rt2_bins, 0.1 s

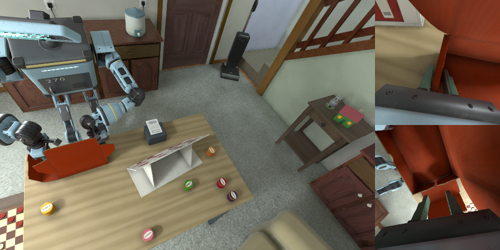R 541 -155 132, -1 1 -100, 99 -15 -1, 40. L 549 94 25, 54 20 -82, 5 -98 -20, 24. Base. Camera 1197 115 1075, -49 40 -78, 44 88 17

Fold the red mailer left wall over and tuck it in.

0 128 115 131 129 130 101 161 128 127 128 128 128 128 211 128 128 128
